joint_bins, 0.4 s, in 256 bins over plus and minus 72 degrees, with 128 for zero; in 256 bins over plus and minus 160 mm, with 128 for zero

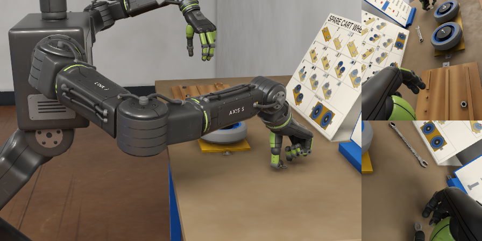R joints 73 58 -74 94 87 -55 -10, 541 -248 -4, 1 1 -100, 74 67 2, 13, tips 17 27 106, 17 67 108, 6 43 75, -10 40 66, -21 39 59. L joints 94 82 -76 97 118 -80 -43, 419 379 131, 0 0 -100, -51 86 0, 64, tips 15 -7 125, 24 -87 125, 6 -86 126, -10 -41 65, -21 -39 60. Torso joints 332. Base. Camera 200 -1458 508, 8 95 -31, 100 -9 -2

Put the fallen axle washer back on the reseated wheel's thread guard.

126 128 128 127 127 130 127 34 129 128 128 128 128 128 128 128 128 128 128 128 128 128 128 128 128 128 128 128 128 128 172 128 128 128 128 128 128 128 128 128 128 128 128 128 128 128 128 128 128 128
